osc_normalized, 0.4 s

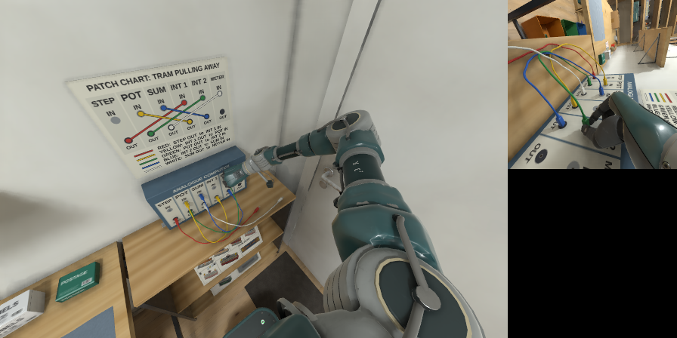R 586 -205 141, 64 11 -76, -17 99 0, 0, tips 23 38 123, 16 57 125, 7 45 63, -10 43 56, -22 42 51. Base. Camera 99 -29 737, 59 -38 -71, -54 -84 0

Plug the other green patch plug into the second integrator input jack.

[0.007, -0.017, 0.003, 0.000, 0.000, 0.000, 0.99, 0.000, 0.000, 0.000, 0.000, 0.000, 0.000, 0.000, 0.000, 0.000, 0.000, 0.000, 0.000, 0.000, 0.000, 0.000, 0.001, 0.000, 0.002]
